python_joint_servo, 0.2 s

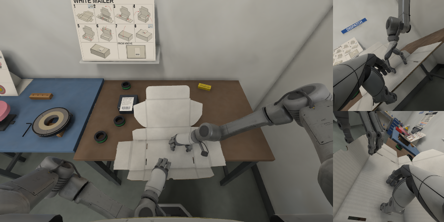R joints 63 42 -118 90 -46 -2 111, 460 -77 18, 0 1 -100, 23 97 1, 60, tips 12 12 133, 25 89 135, 6 89 135, -11 89 132. L joints 29 28 -115 106 -53 -89 114, 331 6 56, 50 -17 -85, -81 26 -53, 63, tips 12 -9 134, 25 -88 136, 7 -89 135, -11 -89 131. Torso joints 887. Base. Head 0 52. Camera 125 0 779, 62 0 -78, 0 -100 0
right.servo_j([1.096, 0.735, -2.067, 1.577, -0.805, -0.034, 1.935])
right.gripper.move(0.060)
right.move_thumb(0.012, 0.012, 0.133)
right.move_index(0.025, 0.089, 0.135)
right.move_middle(0.006, 0.089, 0.135)
right.move_ring(-0.011, 0.089, 0.132)
left.servo_j([0.515, 0.494, -2.014, 1.848, -0.928, -1.560, 1.986])
left.gripper.move(0.063)
left.move_thumb(0.012, -0.009, 0.134)
left.move_index(0.025, -0.088, 0.136)
left.move_middle(0.007, -0.089, 0.135)
left.move_ring(-0.011, -0.089, 0.131)
torso.move(0.887)
base.move(0.000, 0.000, 0.000)
head.move(0.000, 0.899)

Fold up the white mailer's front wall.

right.servo_j([1.028, 0.739, -2.004, 1.539, -0.828, -0.003, 1.899])
right.gripper.move(0.059)
right.move_thumb(0.012, 0.013, 0.134)
right.move_middle(0.006, 0.090, 0.136)
left.servo_j([0.579, 0.530, -1.957, 1.971, -0.764, -1.527, 1.897])
left.gripper.move(0.048)
left.move_thumb(0.013, -0.015, 0.134)
left.move_middle(0.007, -0.089, 0.136)
head.move(-0.001, 0.899)
